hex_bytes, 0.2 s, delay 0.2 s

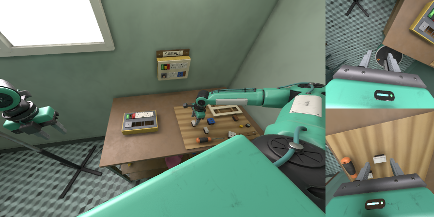R 228 632 450, 0 100 0, -15 0 99, 60. L -434 396 212, 0 100 0, 92 1 40, 48. Base. Head -24 49. Camera 713, 0 75 66, 100 0 0

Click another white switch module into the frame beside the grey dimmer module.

8007F981F8008008007388008008008008008008F5800800800800800
